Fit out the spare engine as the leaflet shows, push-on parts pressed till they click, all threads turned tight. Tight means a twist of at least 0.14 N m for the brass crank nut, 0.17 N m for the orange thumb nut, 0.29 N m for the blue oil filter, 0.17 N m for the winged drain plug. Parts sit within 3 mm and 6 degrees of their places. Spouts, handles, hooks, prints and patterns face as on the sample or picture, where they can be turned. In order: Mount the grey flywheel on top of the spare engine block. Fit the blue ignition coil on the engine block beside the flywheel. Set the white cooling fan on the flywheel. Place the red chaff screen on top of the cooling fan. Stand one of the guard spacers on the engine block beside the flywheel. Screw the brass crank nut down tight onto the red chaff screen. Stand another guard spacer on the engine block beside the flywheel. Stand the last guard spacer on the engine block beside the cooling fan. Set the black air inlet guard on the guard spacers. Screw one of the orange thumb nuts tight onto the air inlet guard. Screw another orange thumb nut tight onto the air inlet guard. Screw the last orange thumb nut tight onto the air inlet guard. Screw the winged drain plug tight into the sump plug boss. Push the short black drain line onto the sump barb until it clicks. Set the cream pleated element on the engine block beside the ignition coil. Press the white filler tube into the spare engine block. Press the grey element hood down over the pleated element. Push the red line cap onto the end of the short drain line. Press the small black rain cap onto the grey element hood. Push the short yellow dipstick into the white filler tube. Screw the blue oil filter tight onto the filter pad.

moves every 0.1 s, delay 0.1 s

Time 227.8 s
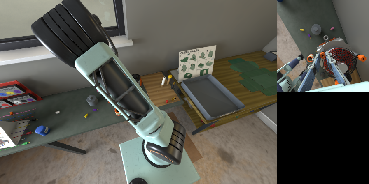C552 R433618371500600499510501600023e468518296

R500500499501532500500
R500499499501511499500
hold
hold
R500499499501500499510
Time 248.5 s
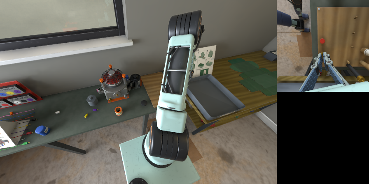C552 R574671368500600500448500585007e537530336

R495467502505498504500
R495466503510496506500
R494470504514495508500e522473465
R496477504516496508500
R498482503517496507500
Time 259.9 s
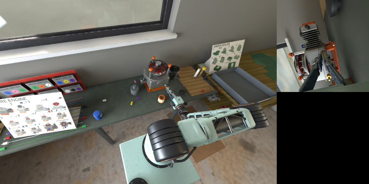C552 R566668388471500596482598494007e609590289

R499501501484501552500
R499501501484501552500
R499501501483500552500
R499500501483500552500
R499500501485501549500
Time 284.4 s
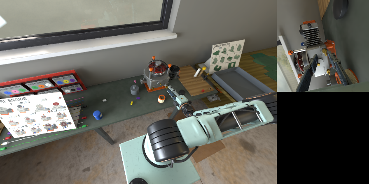C552 R567663382466517593512598486043e608569289

R499485499493492484500
R499487499493492484500
R499487500493491484500
R499487500493491484500
R499487500493491485500e475464505
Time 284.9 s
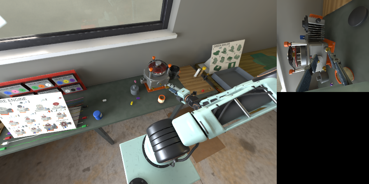C552 R566655382462541583544587477043e597544294

R499488500494490485500
R499489500494489485500
R499490500494489485500
R498490501494489485500
R498490501495488485500
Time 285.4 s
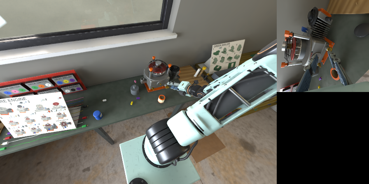C552 R566648381463563568573565480043e580523298

R498491501495488486500
R498492501495488486500
R498492501495488486500
R498493501495488487500
R498494502495487487500
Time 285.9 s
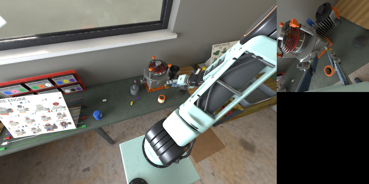C552 R565644382468577555590544492043e568515301

R498494502495487488500
R498495502496489490500
R498496501496491491500
R499498501497494494500
R499499501499497497500
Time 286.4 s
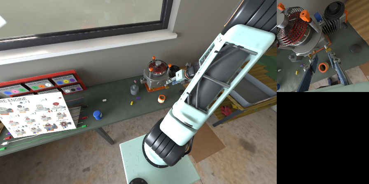C552 R564641383474587542597524510043e556511306

hold
hold
R500500500
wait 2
B500499500
B500496500
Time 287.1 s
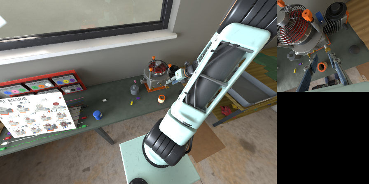C552 R564641383476588540597521512043e555511306

B500493500
B500490500
B499487500
B499485500
B499482500
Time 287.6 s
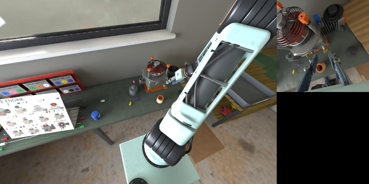C552 R564641383476588540597521512043e555511306

R500500500 B500480500
B500477500
B499476500
B499473500
B499471500
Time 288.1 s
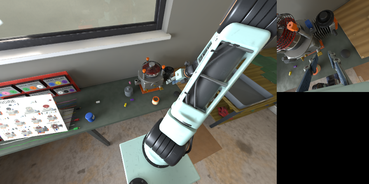C552 R564641383476588540597521512043e555511306

B499469500
B499468499
B499466499
B499464500
B499463500
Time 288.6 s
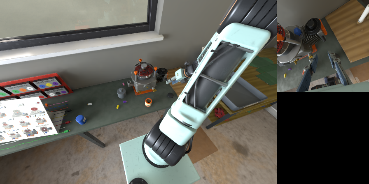C552 R564641383476588540597521512043e555511306

B499462500
B499461500
B499461500
B499461500
B499461500
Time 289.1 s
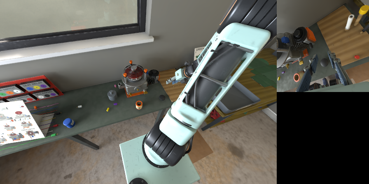C552 R564641383475588540597521512043e555511306

B499461500
B499461499
B498461499
B498461500
B499463500
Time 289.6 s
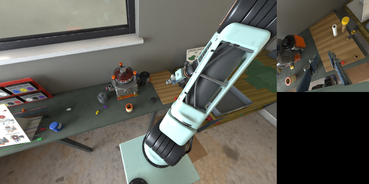C552 R564641383476588540597521512043e555511306

B499464500
B499465500
B499466500
B499467500
B499470500
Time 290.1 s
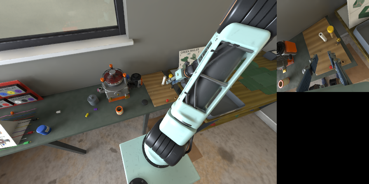C552 R564641383475588540597521512043e555511306

B499472500
B500473500
B500475500
B499478500
B499480500
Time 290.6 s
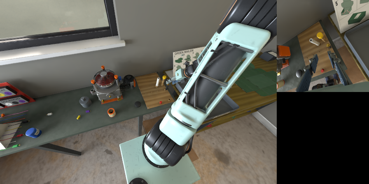C552 R564641383475588540597521512043e555511306

B499483500
B500485499
B500488499
B500491500
B500494501
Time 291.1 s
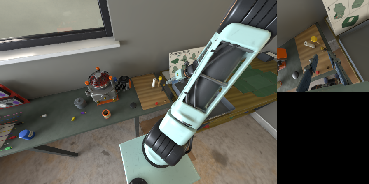C552 R564641383475588540597521512043e555511306

B500496500
hold
hold
hold
R499500500499498499500
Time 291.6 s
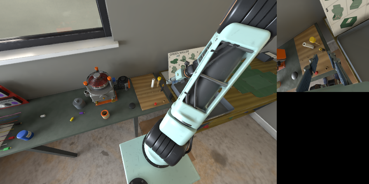C552 R564641383475588540597521512043e555511306

R499499501499496497500
R498497502498493494500
R498497502496490492500
R497497503495487490500
R497497504495486489500
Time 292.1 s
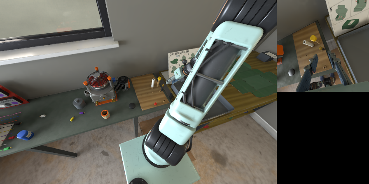C552 R563640383479591535597514522043e551510308

R497497505495486489500
R496498504494485489500
R495498505494485490500
R495499505494485490500
R495500505494485490500
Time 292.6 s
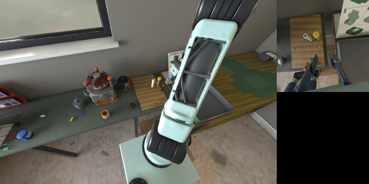C552 R561639386491598519587498549043e539510315

R495501506494485491500
R495501507493485491500
R494502508492485491500
R493503508492485492500
R493504509492485493500
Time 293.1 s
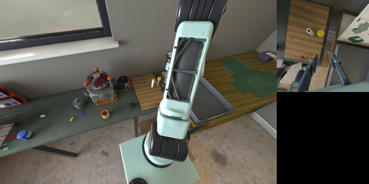C552 R558639389503600507570493571043e532513321

R494505509491485493500
R493507510491486494500
R494512508493489496500
R496517506495492497500
R497517503
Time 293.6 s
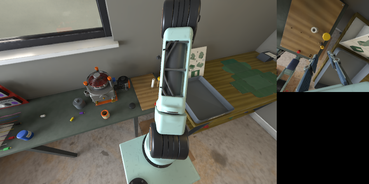C552 R555643394514599493549499587043e527521330

R499512501
R500506500500500500500
hold
R500500500
hold
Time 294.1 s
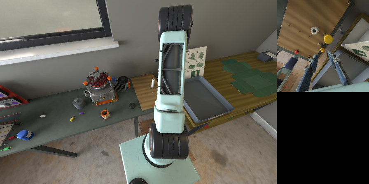C552 R554648395516598491546501589043e526525334

hold
hold
R500505500
R500511500
R501518500e506508506
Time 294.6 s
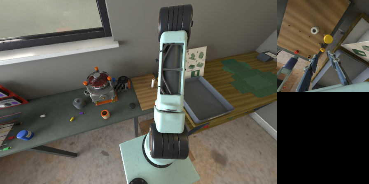C552 R554649395515598492546500589043e526525334

R501522500e506510508
R501524500501500501500e503512509
R499523500e501511509
R500517500e501509507
R500511500e500506504
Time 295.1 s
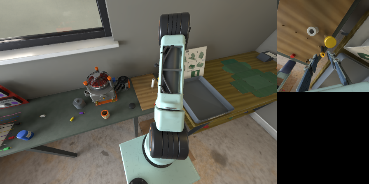C552 R554660395515599492546500589043e528531339

Re500503502
R500501500
hold
hold
R500500500500500500460
R500500500500500500460
